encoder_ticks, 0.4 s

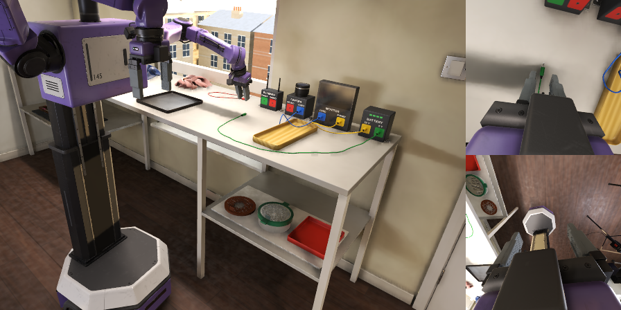R joints 152 28 43 106 -14 -89 74, 444 -135 295, 0 0 -100, 0 -100 0, 94. L joints 74 110 93 122 -84 -96 128, 335 561 98, 5 36 -93, 99 -13 0, 30. Torso joints 807. Base. Camera 1057 -756 537, -45 77 -45, 85 52 5
3780,2369,2542,3254,1885,1037,2888,94,2896,3295,3107,3434,1094,955,3505,30,807,0,0,2048

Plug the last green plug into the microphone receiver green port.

3788,2374,2541,3264,1886,1037,2890,94,2896,3296,3107,3436,1094,954,3507,30,807,1,0,2047
